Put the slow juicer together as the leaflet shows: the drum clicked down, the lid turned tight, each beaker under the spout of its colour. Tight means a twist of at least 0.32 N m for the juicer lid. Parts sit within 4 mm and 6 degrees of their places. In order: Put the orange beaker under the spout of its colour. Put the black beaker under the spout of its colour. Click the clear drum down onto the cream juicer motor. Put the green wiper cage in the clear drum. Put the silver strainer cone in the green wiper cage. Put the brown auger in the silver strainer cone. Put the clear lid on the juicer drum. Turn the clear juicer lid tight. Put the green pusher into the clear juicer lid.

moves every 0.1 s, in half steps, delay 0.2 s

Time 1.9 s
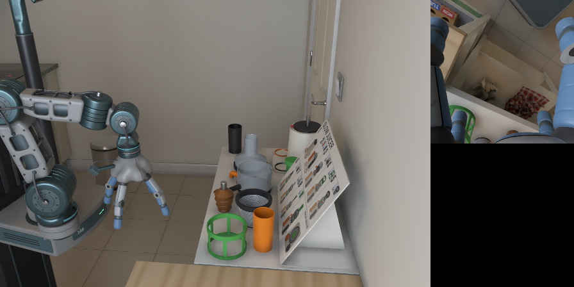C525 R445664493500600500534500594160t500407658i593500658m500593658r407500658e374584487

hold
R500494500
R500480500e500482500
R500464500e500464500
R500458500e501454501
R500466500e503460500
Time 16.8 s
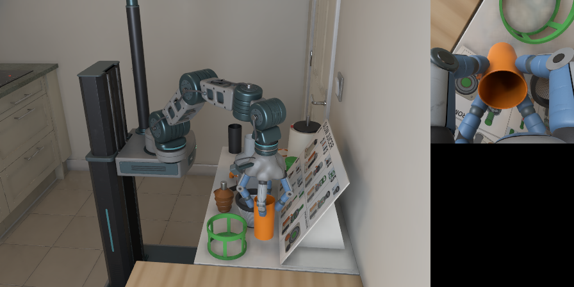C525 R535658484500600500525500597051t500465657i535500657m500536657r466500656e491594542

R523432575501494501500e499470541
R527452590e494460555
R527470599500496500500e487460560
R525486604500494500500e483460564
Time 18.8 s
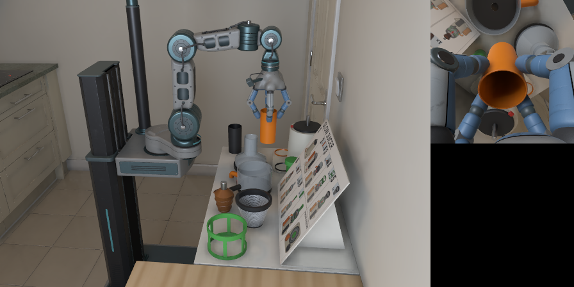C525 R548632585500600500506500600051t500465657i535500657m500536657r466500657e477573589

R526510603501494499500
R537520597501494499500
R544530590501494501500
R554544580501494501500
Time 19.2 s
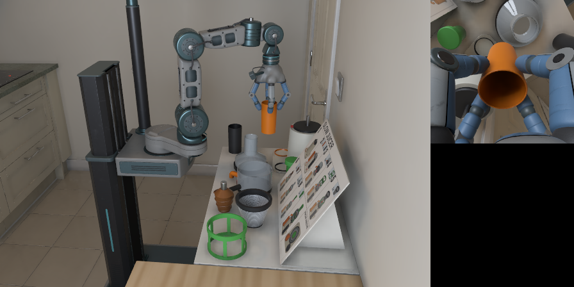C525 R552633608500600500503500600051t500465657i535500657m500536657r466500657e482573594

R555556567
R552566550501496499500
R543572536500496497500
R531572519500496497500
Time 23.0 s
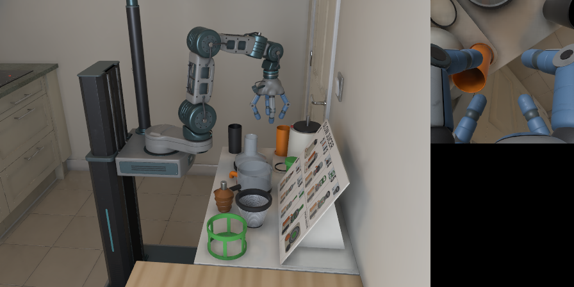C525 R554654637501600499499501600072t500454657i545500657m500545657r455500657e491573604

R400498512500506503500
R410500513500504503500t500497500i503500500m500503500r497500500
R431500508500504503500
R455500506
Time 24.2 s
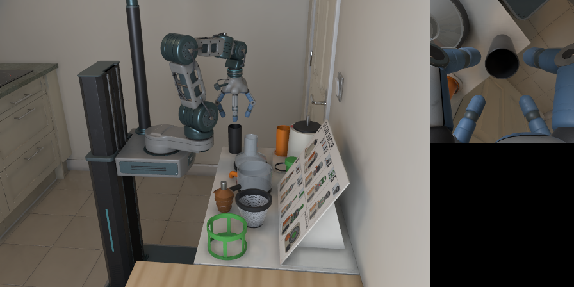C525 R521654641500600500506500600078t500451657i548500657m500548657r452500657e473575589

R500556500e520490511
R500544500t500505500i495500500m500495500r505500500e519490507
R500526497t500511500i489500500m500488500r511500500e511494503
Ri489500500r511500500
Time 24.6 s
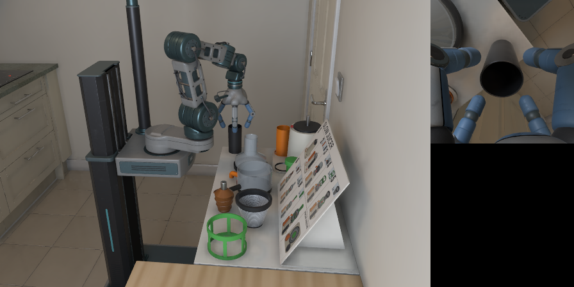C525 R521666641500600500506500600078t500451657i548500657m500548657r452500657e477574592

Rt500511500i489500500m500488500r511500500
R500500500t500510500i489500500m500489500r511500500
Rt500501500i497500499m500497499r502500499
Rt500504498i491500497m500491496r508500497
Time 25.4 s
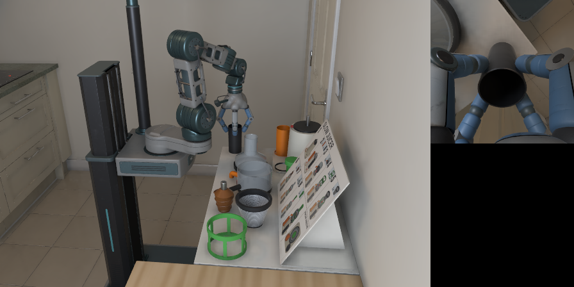C525 R521669641500600500506500600052t500464656i535500657m500535657r465500657e478573593

R520432488500506500500
R539434477500508500500
R556446465500508500500
R571466452500508500500
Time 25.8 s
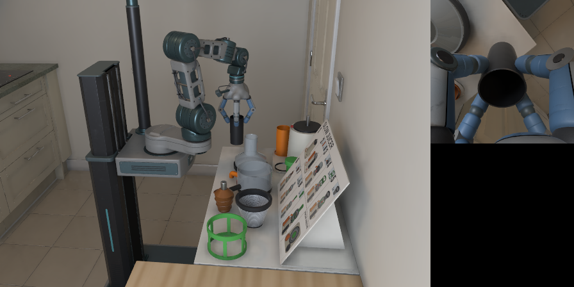C525 R524657639500600500509500600052t500464656i535500657m500535657r465500657e475574590

R577482443500508500500
R578492436499508499500
R577498432499508499500
R571504427499508499500
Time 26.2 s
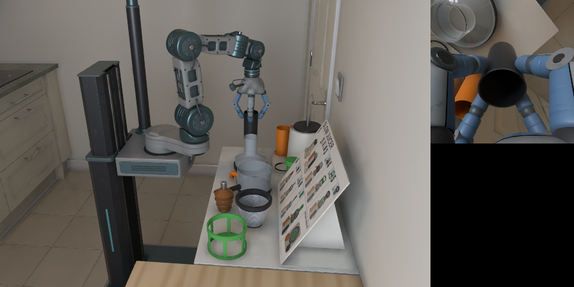C525 R539651629499600501515500599052t500464656i535500657m500535657r465500657e477573593

R562506421499508499500
R557514418499510499500
R554522421500510497500
R553536434500508497500
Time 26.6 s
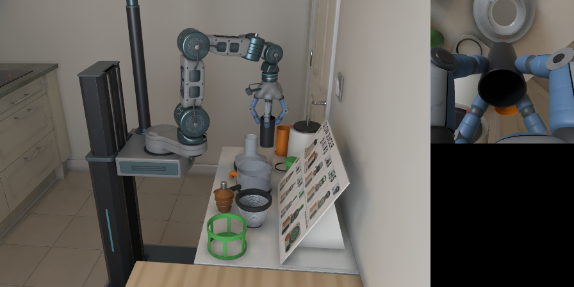C525 R553651613499600500520500598052t500464656i535500657m500535657r465500657e484573595

R549544452499506499500
R539540474
R527530490
R514516497
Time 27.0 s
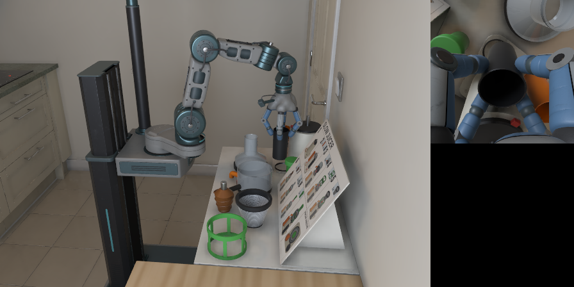C525 R564659600499600500526500597052t500464656i535500657m500535657r465500657e494574593

hold
hold
hold
R497514500
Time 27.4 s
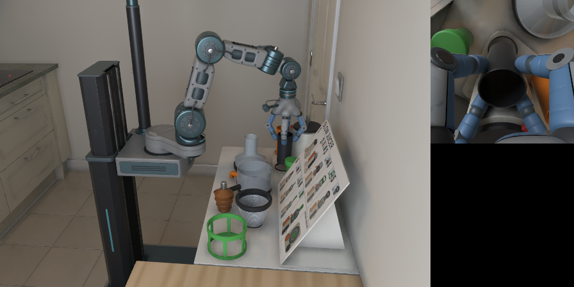C525 R567662599500600500526500597052t500464656i535500657m500535657r465500657e498576593

R497526500
R500530500
R500526500
R500516500
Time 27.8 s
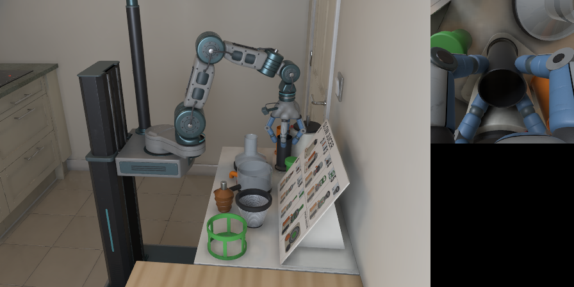C525 R566665599500600500526500597052t500464656i535500657m500535657r465500657e498576593

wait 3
Rt500504498i492500497m500491497r508500497
R500498500t500499500i501500500m500499500r501500500
R500496500t500498500i502500500m500502500r498500500
R500492500t500496500i504500500m500504500r496500500
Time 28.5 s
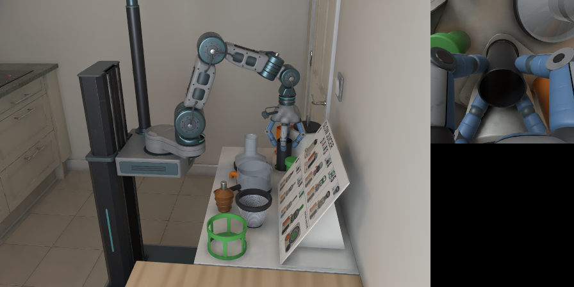C525 R566668599500600500526500597052t500464656i536500657m500535657r465500657e500576593

R500484500t500492500i508500500m500509500r491500500
R500476500t500492501i508500500m500509500r491500500
R500466500t500495501m500506500r494500500
R499462499
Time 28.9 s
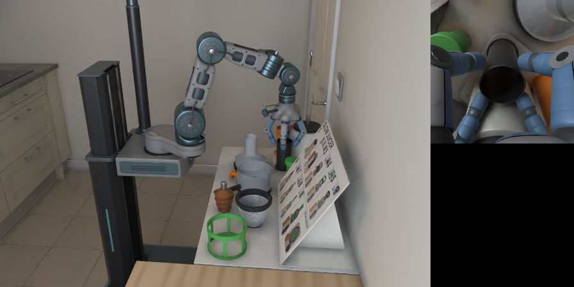C525 R566666599500600500526500597064t500458656i541500657m500541657r459500657e499576593

R491464492500504500500
R484470482500508500500
R471476467500518500500
R460482455501528501500
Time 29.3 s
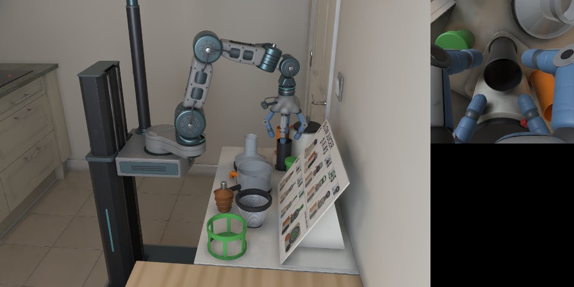C525 R565658598500600500528500596072t500455657i546500657m500545657r455500657e496575593

R452488446501534501500
R447494440500536500500e449496473
R445502439500538500500
R444506437500538500500t500493500i506500500m500507500r493500500
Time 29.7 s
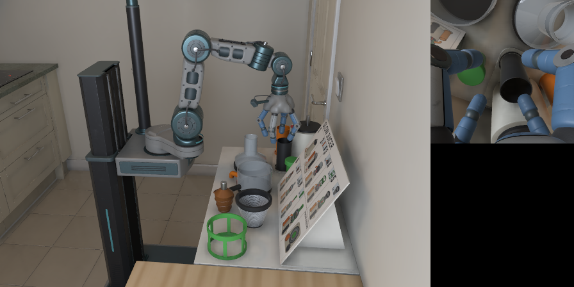C525 R557655588500600500547500588072t500455657i546500657m500545657r455500657e488574590

R445508439499538501500t500482500i518500500m500519500r481500500
R447510440499538501500t500471500i529500500m500530500r470500500
R448512442501536501500t500471500i531500500m500531500r469500500
R452514446501534501500m500521500
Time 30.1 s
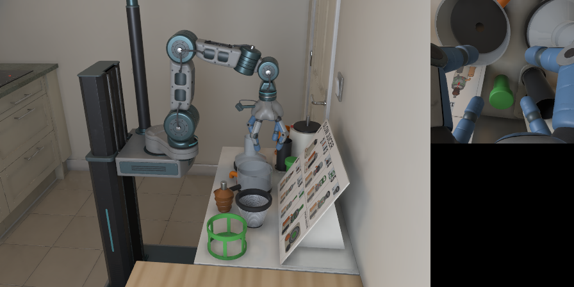C525 R545656575500600500569500572093t500443657i555500657m500555658r445500657e477573585

R465510458500526500500
R478506474499516501500t500497500i504500500r496500500
R490504487
hold
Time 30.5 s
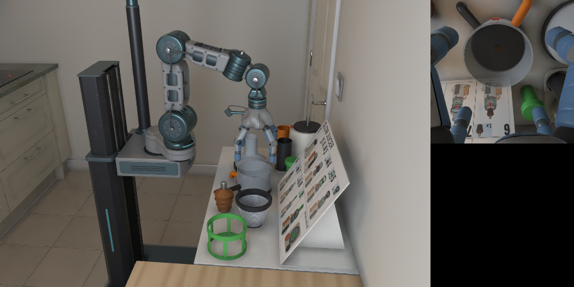C525 R536659565501600501584499555142t500419657i581500657m500580658r419500657e470573584

R500500500500500500500
hold
hold
R500516500
R500532500
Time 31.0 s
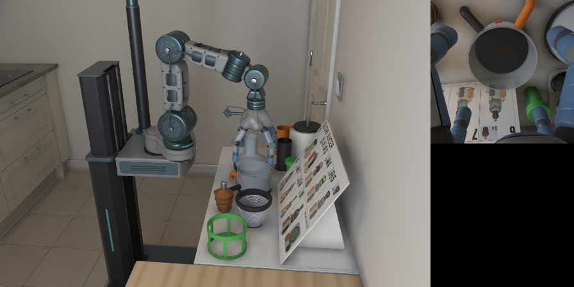C525 R535659564500600500585500553144t500418658i582500657m500581658r418500657e469573584

R500548500
R500556500
R500560500
R500558500
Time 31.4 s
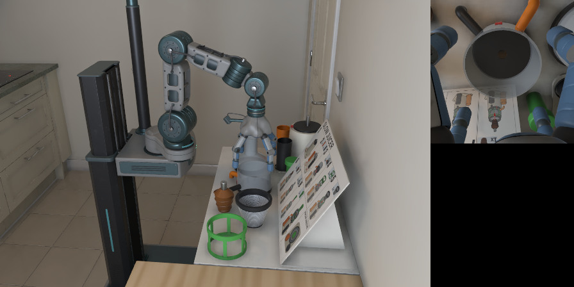C525 R535667564500600500584500554144t500418658i581500658m500581658r418500657e471573583

R500548500
R500534500t500506500i494500500m500495500r506500500
R500518500t500512500i488500500m500489500r512500500
R499508501t500512500i488500500m500489500r512500500
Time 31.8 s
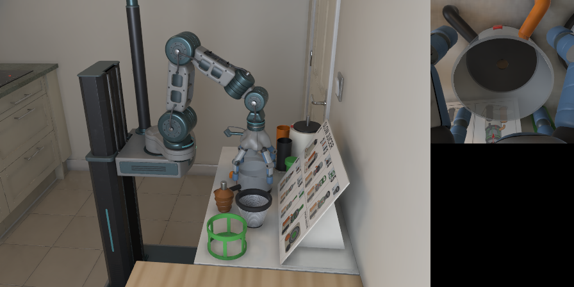C525 R535678564500600500584500554143t500418658i581500658m500581658r419500657e477573581

Rt500512500i488500500m500489500r512500500
R500500500t500501500i496500500m500496500r504500500
Rt500508501i487500501m500487501r513500501
Rt500521499i468500498m500468498r533500498
R500496500t500534496i450500491m500450491r550500491
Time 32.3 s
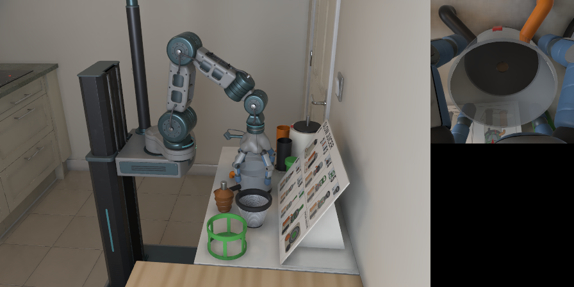C525 R535680564500600500584500554120t500431658i569500658m500570658r430500657e478573581

R500482500t500534495i450500490m500450490r551500490
R500464500i450500490r550500490
R503438503
R506416506t500532496
R514404511
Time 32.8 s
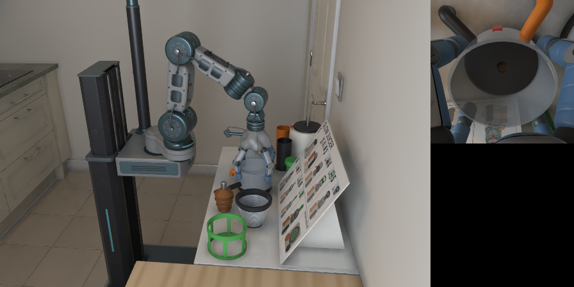C525 R535676564500600500584500554116t500433657i568500658m500568658r432500658e476573581

R523404519
R539412532
R549422542
R560434550
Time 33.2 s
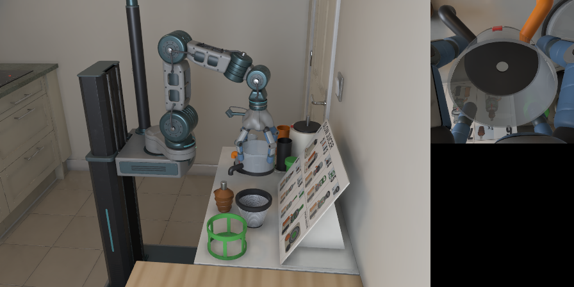C525 R538657566500600500585500553116t500433657i568500658m500568658r432500658e471573585

R566444555
R568450560
R568450560
R565448560
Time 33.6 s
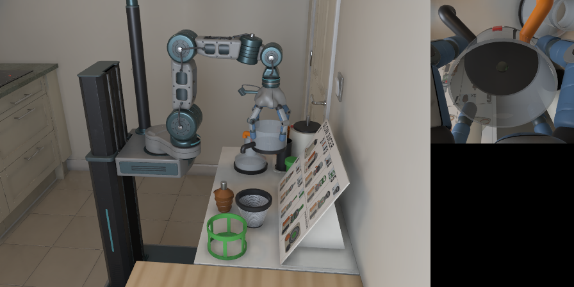C525 R550643576500600500585500553116t500433657i568500658m500568658r432500658e479573588

R565448560
R566450561
R568456562
R570466565
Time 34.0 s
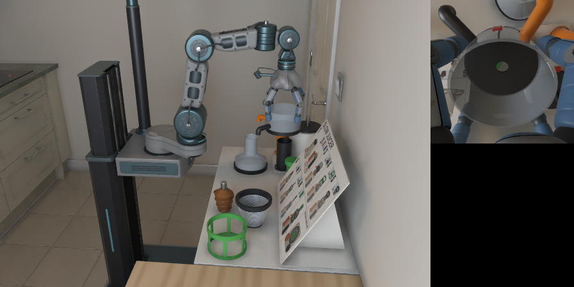C525 R564632589500600500585500553116t500433657i568500658m500568658r432500658e492574593

R572478567
R570494562
R565506557
R547512540
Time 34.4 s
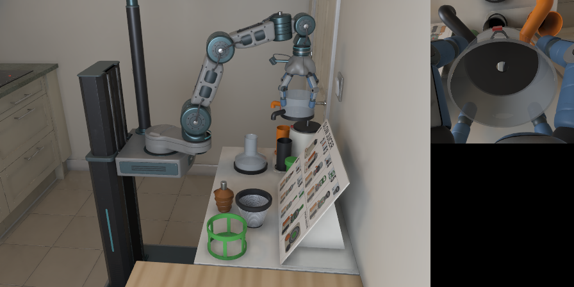C525 R579625603499600500585500553116t500433657i568500658m500568658r432500658e509578600

R530510526
R514504511
hold
hold
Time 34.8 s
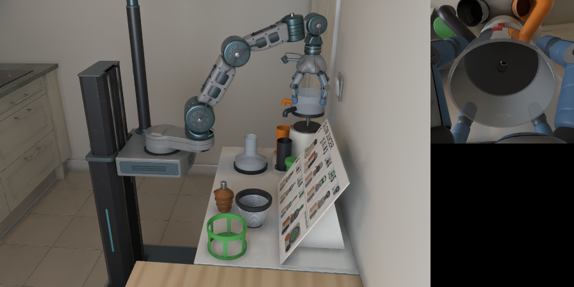C525 R589627612499600500585501553116t500433657i568500658m500568658r432500658e521582607

hold
hold
R497512500500502500500
R497524500
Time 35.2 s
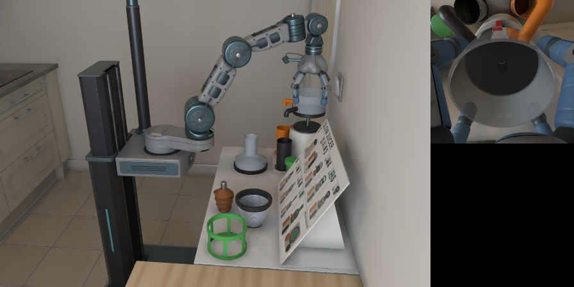C525 R590627612500600500584500553116t500433657i568500658m500568658r432500658e521583607

R499534499
R500538500
R500542500
R499540499
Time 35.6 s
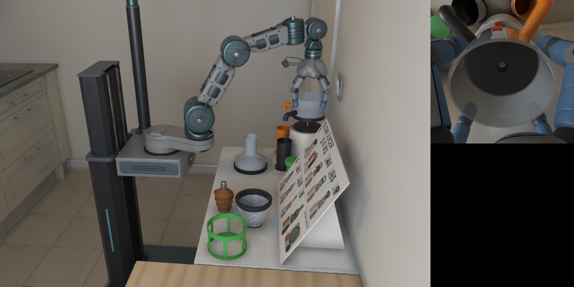C525 R590632612500600500585500553116t500433657i568500658m500568658r432500658e520582606

R499532501
R499524501
R500520500
R499518499
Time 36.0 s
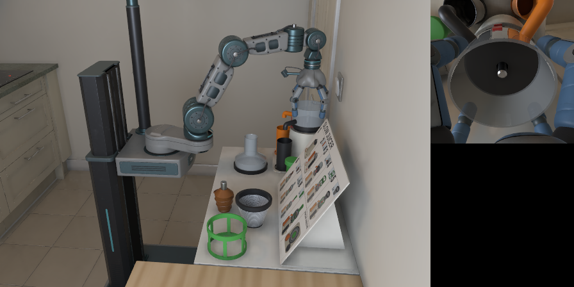C525 R590640612500600500585500553116t500433657i568500658m500568658r432500658e518582605

R500520500
R500526500
R500530500
R500534500
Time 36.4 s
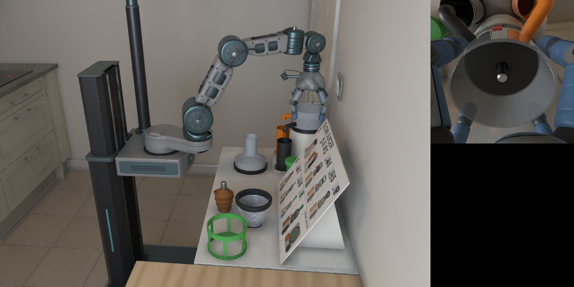C525 R590642612501600500585499553116t500433657i568500658m500568658r432500658e518581604

R501534501
R501532501
R500522500
R499510501
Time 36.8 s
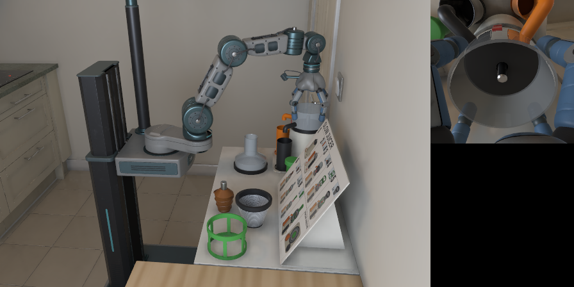C525 R590643612501600500585499553116t500433657i567500658m500568658r432500658e518582604

R499502501
R499494501
R499492501
hold
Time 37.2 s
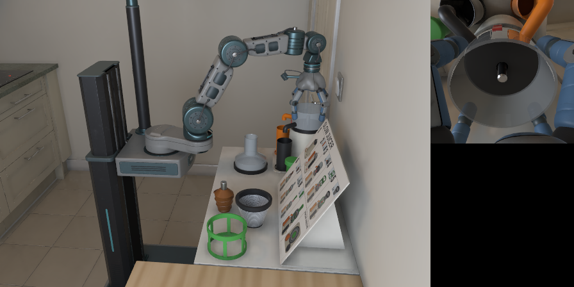C525 R590642612500600500585500553116t500433657i568500658m500568658r432500658e518582604

hold
R499496501t500517499i474500498m500474498r526500498
Rt500501500i499500500m500501500r500500499
Rt500498500i502500500m500502500r498500500
R499492501t500496500i504500500m500504500r496500500
R500478500t500489500i510500500m500510500r491500500
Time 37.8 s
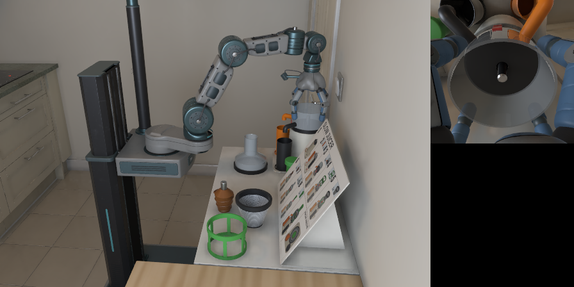C525 R590642612500600500585500553119t500432657i569500658m500570658r430500657e518581604

R500464500t500488500i510500500m500511500r490500500
R499454499t500493500i507500500m500506500r493500500
R496448493t500499500i502500500m500501500r498500500
R484452476500502500500
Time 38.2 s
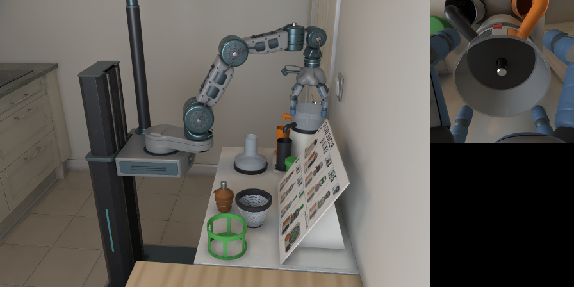C525 R590637612500600500585500553140t500420657i578500658m500579658r422500658e518581605

R472462454
R456476430
R446490418
R440502412500502500500
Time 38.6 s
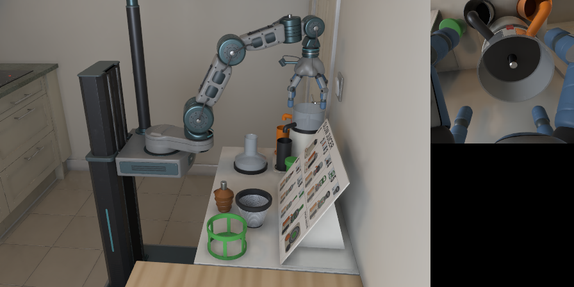C525 R586627606500600500585500552139t500421657i579500658m500579658r421500658e516580604

R442508411
R443512412500502503500
R443516412500502503500e450492457
R443520412500502500500e448492461
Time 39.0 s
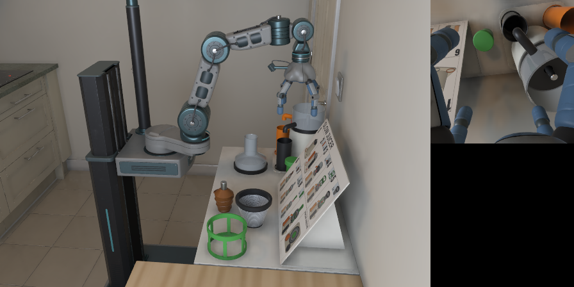C525 R573628587501600500586499551139t500421657i579500658m500579658r421500658e504576595

R443520412500502500500e453492471
R445522413
R446526415500502500500
R445526410500504500500
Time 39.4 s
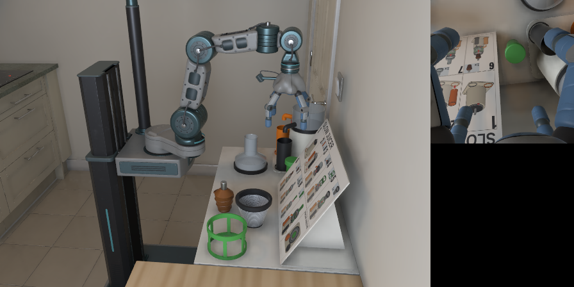C525 R561632568500600500587500550139t500421657i579500658m500579658r421500658e493574588

R446526412
R448528413
R446528415499502501500
R446528415
